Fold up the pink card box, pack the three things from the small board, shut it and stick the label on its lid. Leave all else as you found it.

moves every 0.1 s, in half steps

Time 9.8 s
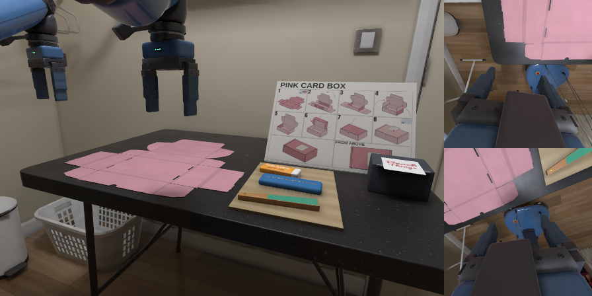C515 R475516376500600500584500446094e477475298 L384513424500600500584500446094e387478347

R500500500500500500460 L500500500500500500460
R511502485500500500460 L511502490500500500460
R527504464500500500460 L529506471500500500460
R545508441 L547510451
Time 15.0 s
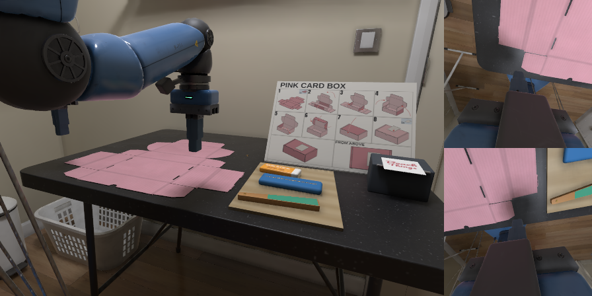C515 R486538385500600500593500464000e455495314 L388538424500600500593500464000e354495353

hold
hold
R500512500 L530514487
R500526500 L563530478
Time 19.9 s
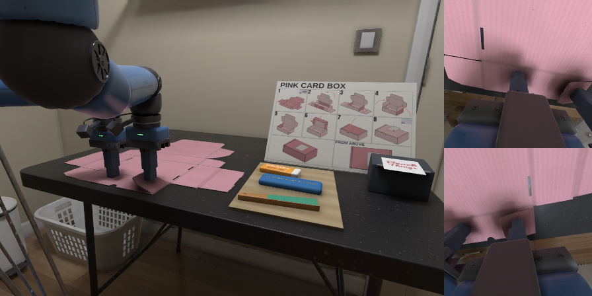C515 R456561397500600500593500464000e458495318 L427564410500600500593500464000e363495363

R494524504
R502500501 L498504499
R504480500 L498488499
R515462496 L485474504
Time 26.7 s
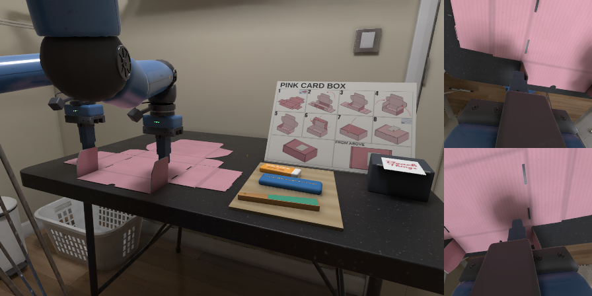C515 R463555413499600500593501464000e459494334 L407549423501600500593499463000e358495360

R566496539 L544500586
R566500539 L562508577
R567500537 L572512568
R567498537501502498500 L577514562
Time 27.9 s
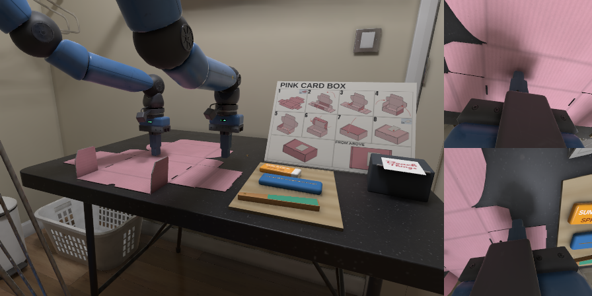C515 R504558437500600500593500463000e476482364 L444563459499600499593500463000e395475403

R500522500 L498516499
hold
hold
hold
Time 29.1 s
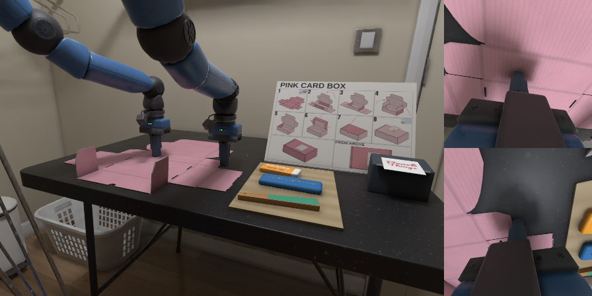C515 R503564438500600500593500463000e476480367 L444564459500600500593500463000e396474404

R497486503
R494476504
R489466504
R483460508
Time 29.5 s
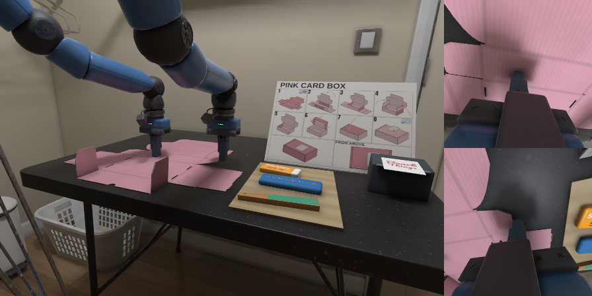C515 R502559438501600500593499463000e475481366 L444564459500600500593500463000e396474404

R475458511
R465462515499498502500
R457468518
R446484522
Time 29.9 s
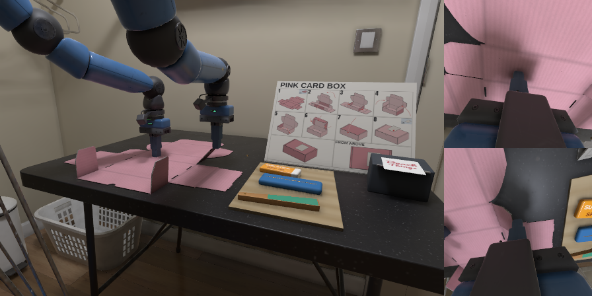C515 R496550441501600500593499463000e472482366 L444564459500600500593500463000e396474404

R438502525501500503500
R436520525
R438540525
R448536527
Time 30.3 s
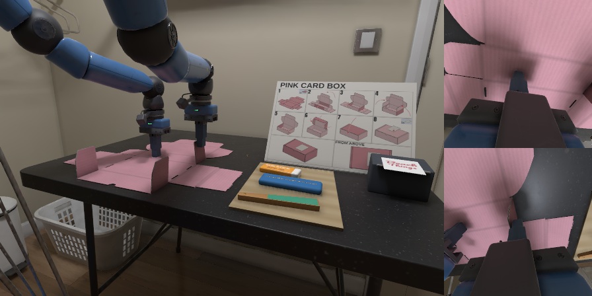C515 R483552446500600500593500464000e468481369 L444564459500600500593500463000e396474403

R453538520
R465546515
R475550511
R489534506
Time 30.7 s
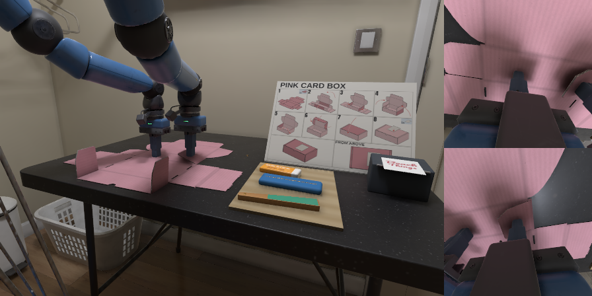C515 R475560449500600500593500464000e465477374 L444564459500600500593500463000e396474404

L496508498
R504490500 L498496499
R510472498 L495480502
R523456493 L477472512
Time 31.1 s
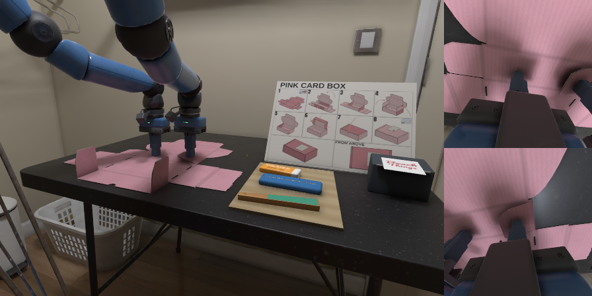C515 R475560449500600500593500464000e465478373 L444562459500600500593500463000e395476402

R535450485 L454474519
R551452479 L440484525
R559456476 L434494529
R541454483 L433498531
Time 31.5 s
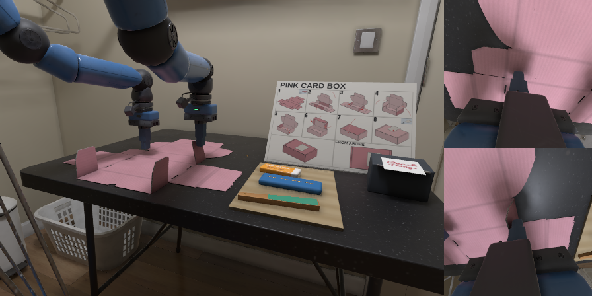C515 R486549445500600500593501463000e469481367 L432558465500600500593500463000e387479401

R508452497 L431498530
R470464513 L431496530
R439486523 L432496528
R425512525 L434496529
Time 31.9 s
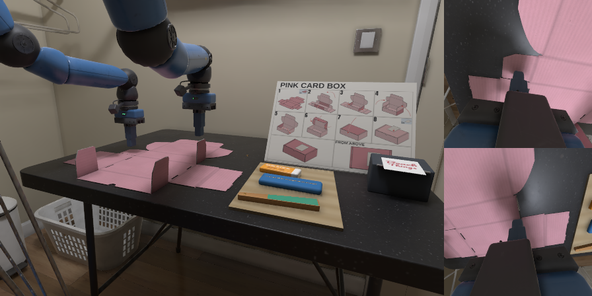C515 R481542447500600500593500463000e467481368 L417557471500600500593500463000e380481402

R424536522 L439500527
R439560514 L459512518
R460576506 L481524509
R480574500 L494518504
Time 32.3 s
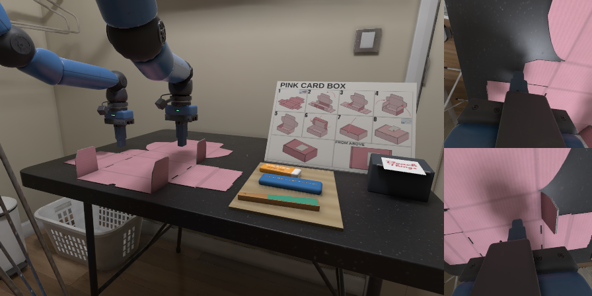C515 R467554450500600500593500464000e462479373 L407560476500600500593500463000e377481405

R496562500
R500544500
R501528498
R500512500
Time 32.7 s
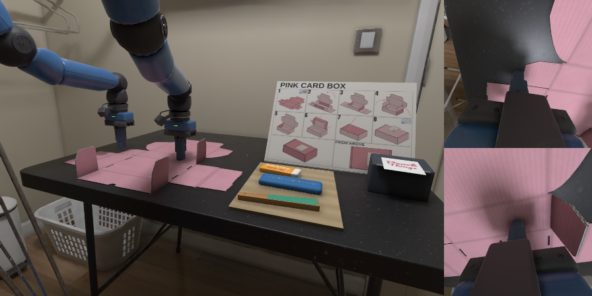C515 R467564450500600500593500463000e462476377 L407561476500600500593500463000e377481405

hold
hold
hold
hold
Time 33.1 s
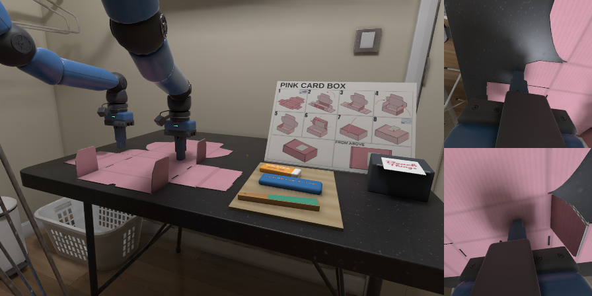C515 R467564451500600500593500463000e462476377 L407561476500600500593500463000e377481405

L500512500
L500522500
L504520502
L506512501
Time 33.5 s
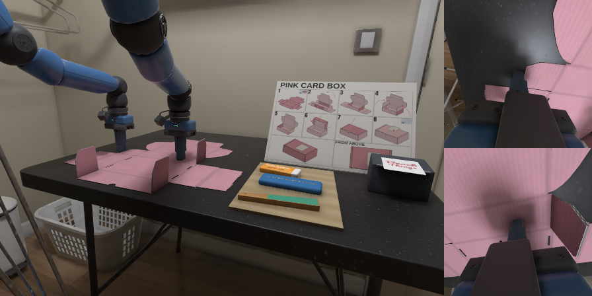C515 R467564451500600500593500463000e462476377 L407564476500600500593500463000e377480406

L512504499
L515500496
L512494497
L511486496
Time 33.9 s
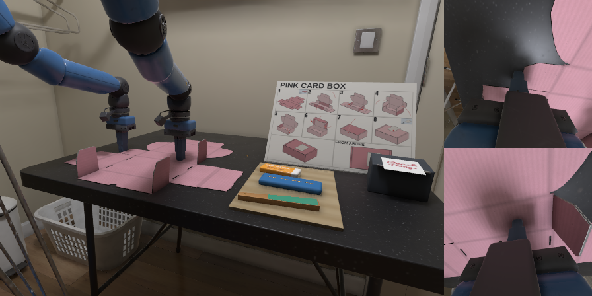C515 R466564451500600500593500464000e462476377 L408564475500600500593500463000e378480406

L510474498
L513466495
L520460494
L528458491
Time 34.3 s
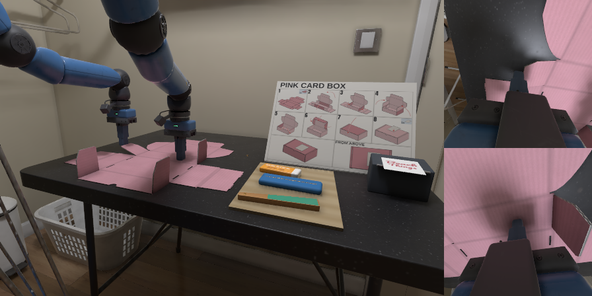C515 R467564451500600500593500463000e462476377 L410557474499600500593501463000e378481403

L537462486
L545470483
L556486479
L564502476
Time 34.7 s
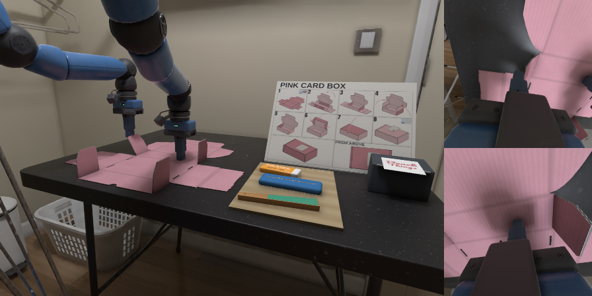C515 R467564451500600500593500463000e462475377 L417549472500600500593501463000e381481402

L561510477
L556518479
L551530479
L548538482
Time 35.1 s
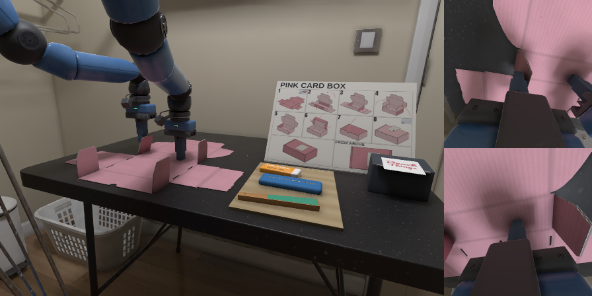C515 R467564451500600500593500463000e462476377 L432553466500600500593500463000e387479402

L536546488
L526550492
L513536495
R500504496 L503512499
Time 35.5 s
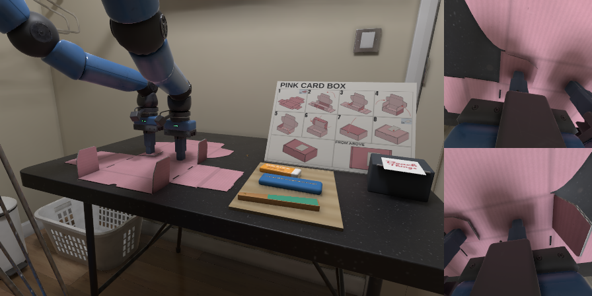C515 R467564451500600500593500463000e462476377 L437562464500600500593500463000e392475405

R502482490 L497490503
R506460477 L491474505
R514456449 L479458508
R522470418 L465450510
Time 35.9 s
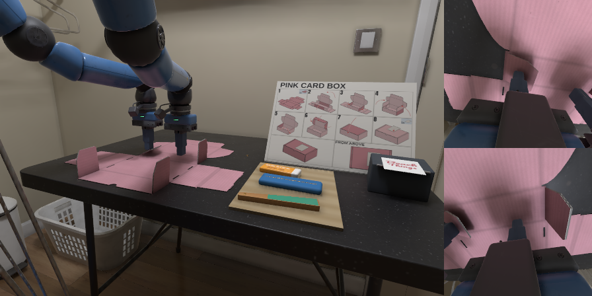C515 R468558445500600500593500463000e462483367 L435557465500600500593500463000e389478402

R530480406 L447454506
R539484410 L434462496
R558490426 L441476462
R577496438 L462490425
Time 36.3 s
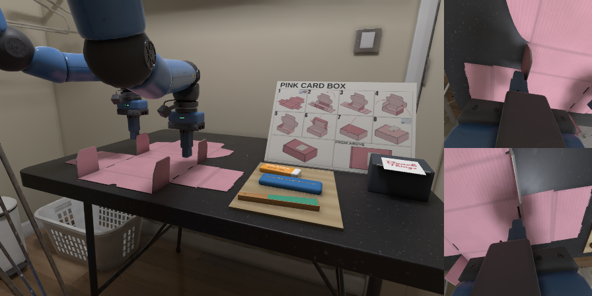C515 R477554426500600501593501463000e463491348 L423549462500600500593500463000e380485395

R587500445 L497508411
R590502449 L532520411
R590502449 L553528419
R588502448 L557534427
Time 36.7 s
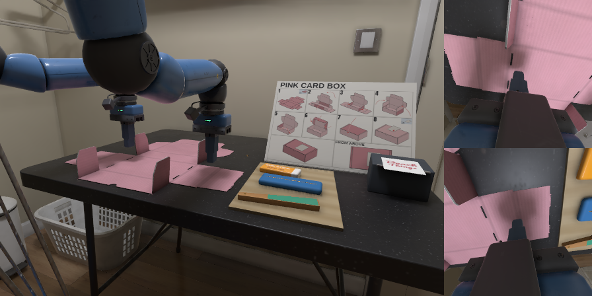C515 R494554416499600500593501463000e466493341 L426551446500600500593500463000e377490382

R586502451 L544546447
R583504454 L526556468
R556524469 L511548485
R529540485 L503532497
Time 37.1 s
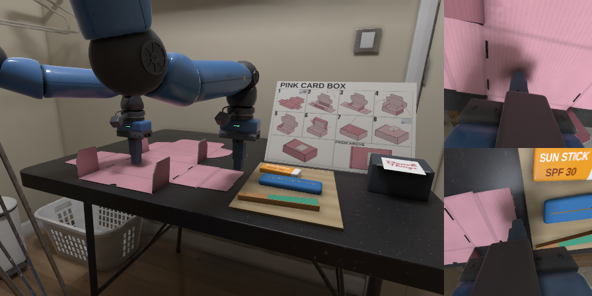C515 R513557405499600500593501464000e470493338 L435563435500600500593500463000e379490380

R511530494 L500516500
R503510499
hold
hold
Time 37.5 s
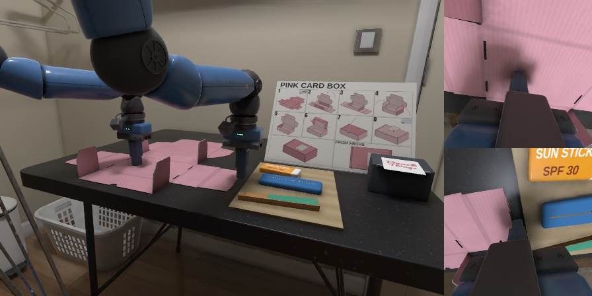C515 R514561404500600500593500463000e470493339 L435564435500600500593500463000e379490380

hold
R502512501
R504524502
R501520503 L500512500
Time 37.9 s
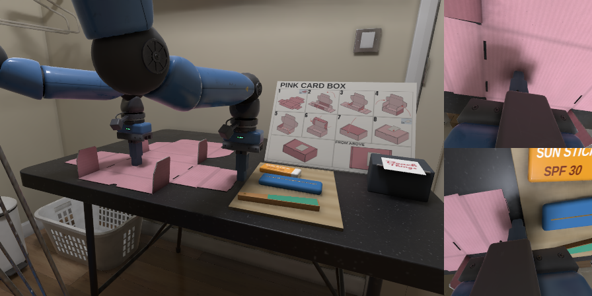C515 R515563404500600500593500463000e471493339 L435564435500600500593500463000e379490380

R497510503
R491506505
R489502506
R493494506
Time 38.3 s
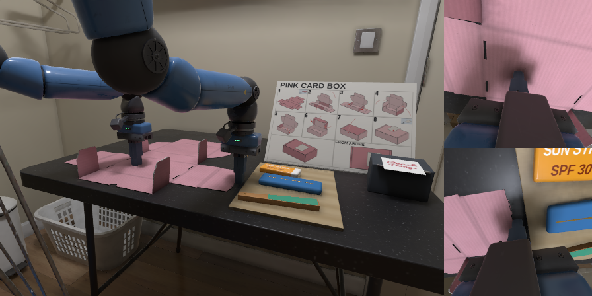C515 R513564405500600500593500464000e470493339 L435564435500600500593500463000e379490380

R496486505
R494476504
R490468507 L500512500
R483462508
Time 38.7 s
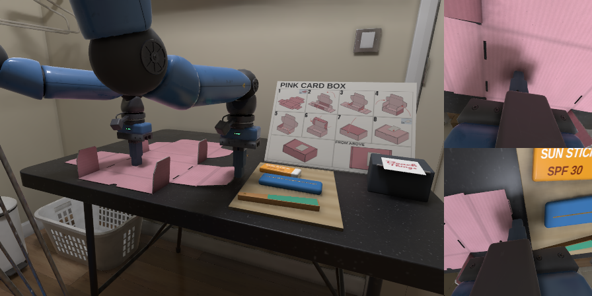C515 R513559405500600500593499463000e470493338 L435564435500600500593500463000e379490380

R477458512
R465458515
R456462519
R445470523
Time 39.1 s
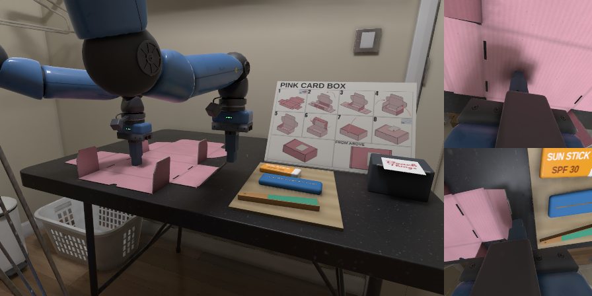C515 R506550407501600500593499463000e468493338 L435564435500600500593500463000e379490380

R445482523
R485502509
R530522492
R546536486
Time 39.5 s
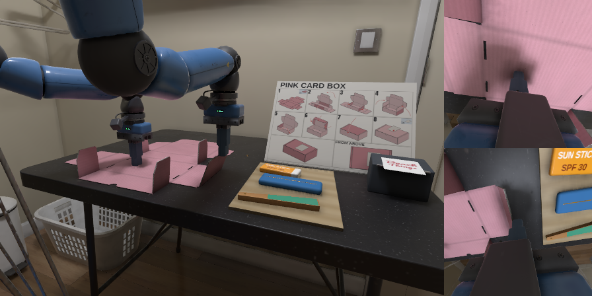C515 R502547409500600500593499463000e467493338 L435564435500600500593500463000e379490380

R543538487
R536516488
R525486494 L497508501
R486472507 L487486505
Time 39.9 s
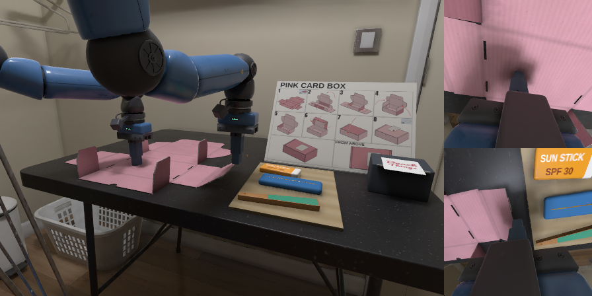C515 R511551406500600500593501464000e469493338 L435564435500600500593500463000e379490380

R443474523 L472464513
R417488532 L445466523
R405502536 L418482531
R402510536 L407492535
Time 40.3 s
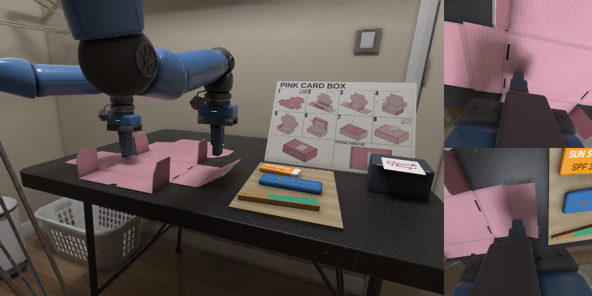C515 R495548412500600500593500463000e465493338 L423558440500600500593500463000e373492378

R402512536 L406492536
R404516537 L409494535
R406522538 L409494535
R406526536 L407494535
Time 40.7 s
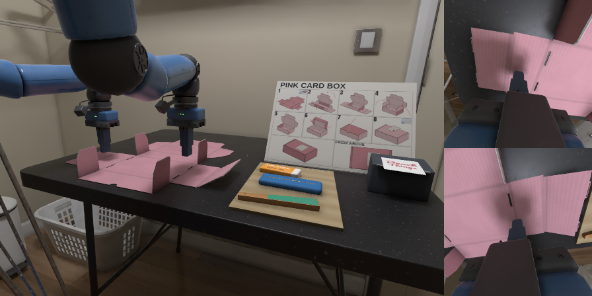C515 R474551420500600500593500463000e461493342 L403556448501600500593499463000e366493377

R411528536 L406492536
R430542527 L408492537
R457554518 L414498535
R481548507 L439520523
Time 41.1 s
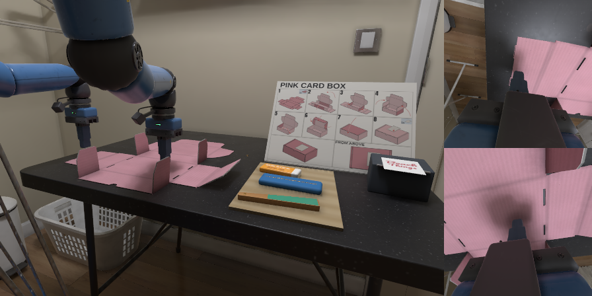C515 R458561426500600500593500464000e458491347 L382555456501600500593499463000e362493379

R497534503 L471538511
R500518500 L489530504
hold
hold
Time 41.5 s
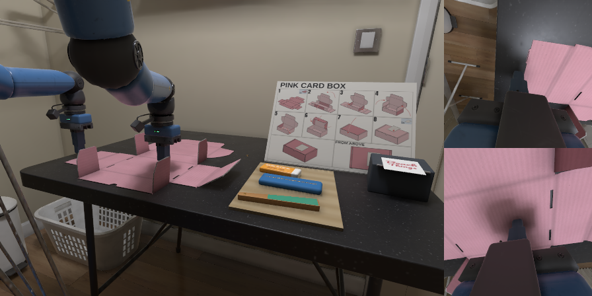C515 R458564427500600500593500463000e458491348 L378561458500600500593500463000e362493380

hold
L502512501
L502522501
L504520500
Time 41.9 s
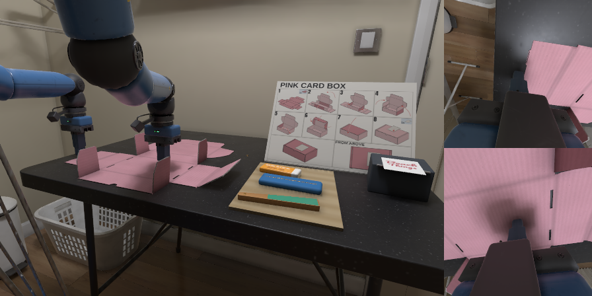C515 R458564427500600500593500463000e458491348 L378563458500600500593500463000e362493380

L507512499
L512504499
R501510498 L512500497
L510494498
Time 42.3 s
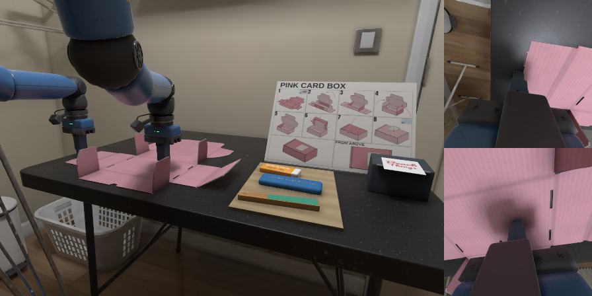C515 R458564427500600500593500463000e458491348 L380564457499600500593501463000e362493380

L510486498
L511476496
L513468495
L519462493
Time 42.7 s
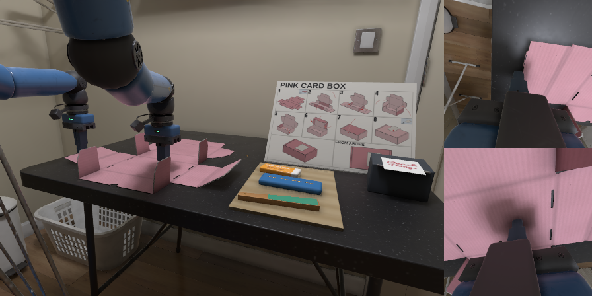C515 R458564427500600500593500463000e458491348 L381559457499600500593501463000e362493379

L524458491
L534458487
L545460483
L556468479
